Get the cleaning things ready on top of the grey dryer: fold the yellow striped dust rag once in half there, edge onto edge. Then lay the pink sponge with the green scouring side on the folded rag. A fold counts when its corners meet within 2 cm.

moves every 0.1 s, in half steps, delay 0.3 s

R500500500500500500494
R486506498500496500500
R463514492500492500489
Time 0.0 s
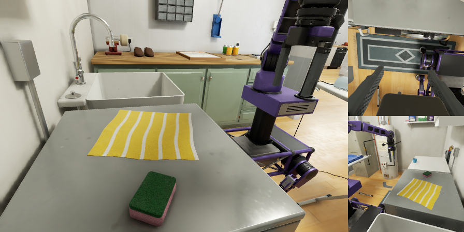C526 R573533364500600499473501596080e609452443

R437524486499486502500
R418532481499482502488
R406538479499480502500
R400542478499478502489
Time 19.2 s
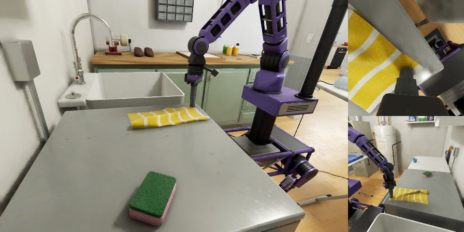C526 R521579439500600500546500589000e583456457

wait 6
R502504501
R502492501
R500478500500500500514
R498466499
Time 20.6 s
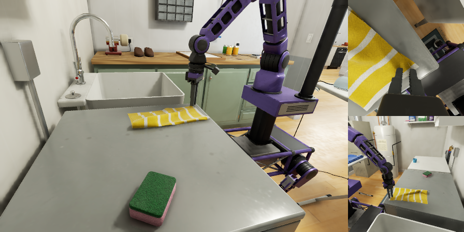C526 R521575439500600500546500589021e585454459

hold
R500500500
hold
R498500499500498500500
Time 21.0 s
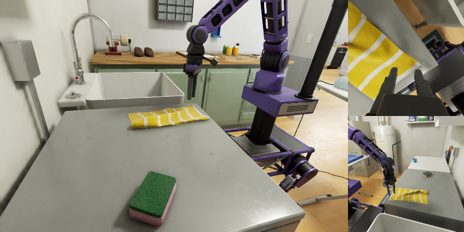C526 R518568438500600500546500589030e586453460

R482498492499484502500
R468498483499470502500
R461498479499464504500
R459496478499464504500e480516491
R460498481499464504500e480516491
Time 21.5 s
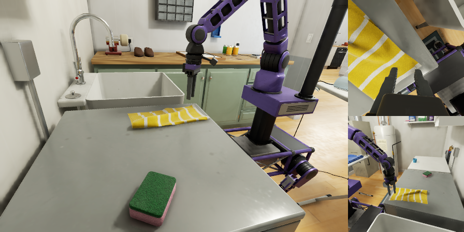C526 R516568437499600500539501592030e584455459

R461500479497462503500
R461498479496462505500
R461500479498464506500
R461500479499464504500
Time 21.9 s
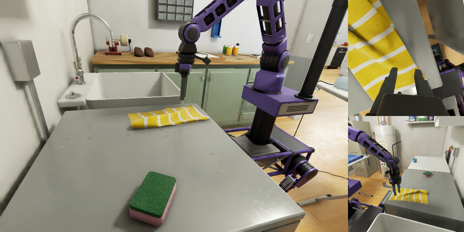C526 R507568432497600498512502599030e579458458

R460500481499464504500
R460500481499464504500
R461502479497464503503
R458502480496464505500
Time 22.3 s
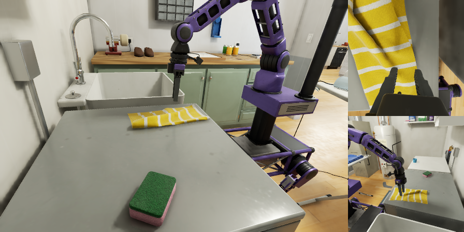C526 R498567427495600496483504599030e573462458

R460500481498464506500
R461502479499462504500
R461502479499462504500
R461502479497464503500
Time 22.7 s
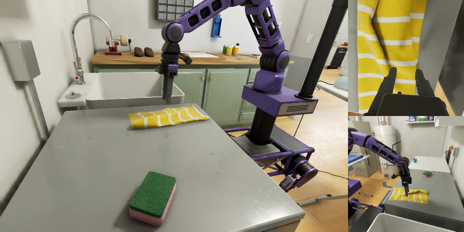C526 R489567423493599492457504590033e566468458

R461502479496464505500
R460504481498464506500
R461502479499464504500
R461504479499464504500
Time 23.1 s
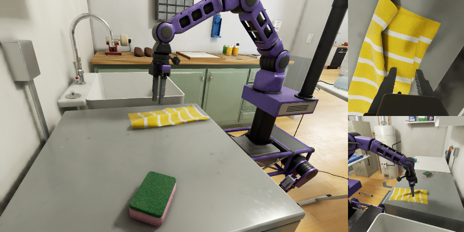C526 R481568418494599489433504574033e559475459

R458504480498464506500
R461504479496464505500
R461506479497466503500
R458506480499474502500
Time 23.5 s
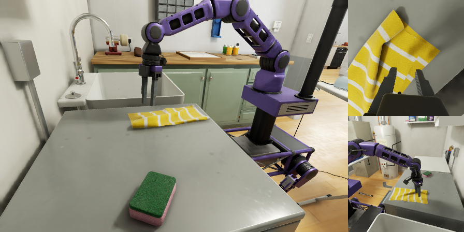C526 R472568413494599487415502553033e552485458

R462508481499484502500
R479506487
R493500496499498502500
hold
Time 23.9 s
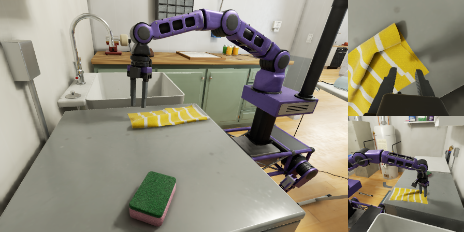C526 R463570409495599484405500532033e545502455

hold
R495508496500514500500
R492516493499528502500
R492522491499534502500
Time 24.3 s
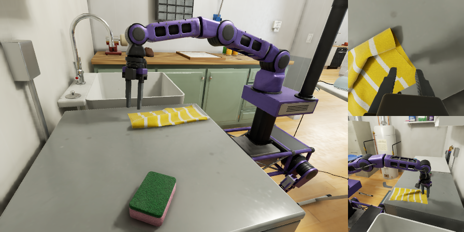C526 R462570408495598484405500530033e545503455

R493522496500536500500
R492526497501534498500
R494524498500530500500
R496522499500518500500
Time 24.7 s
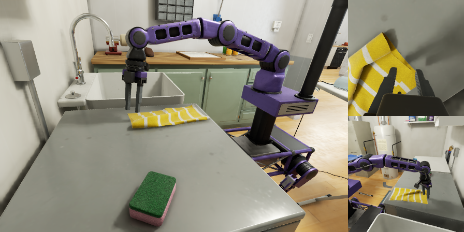C526 R460573406491598485413499549033e545504453

R500520500500506500500
R500516500
hold
R500502500500500500497
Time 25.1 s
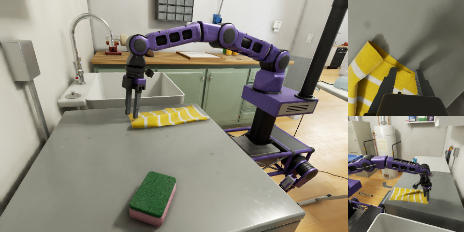C526 R459579406489598487423500564033e545506452

R500502500
hold
hold
hold
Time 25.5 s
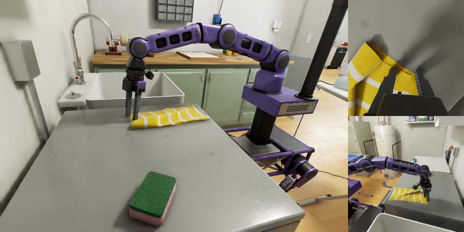C526 R459580406489598486423500564031e545506452

R505502497500500500493
R509502492500500500490
R509502492
R506502494500500500492
R506502494
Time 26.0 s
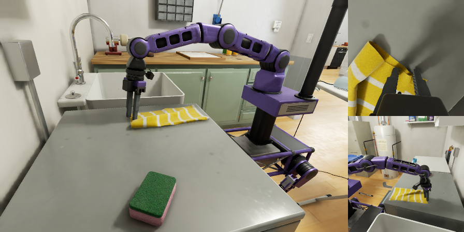C526 R460580405489598486423500564021e546505451

R506502494500500500494
R506502496500500500494
R503502497
hold
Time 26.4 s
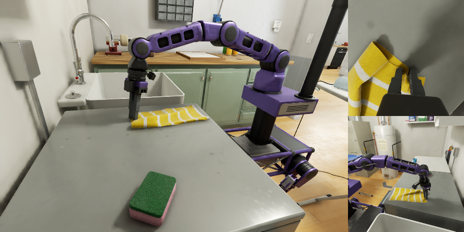C526 R461580404489598486423500564007e547503451

hold
hold
R497504501500500500508
R495504503500500500517
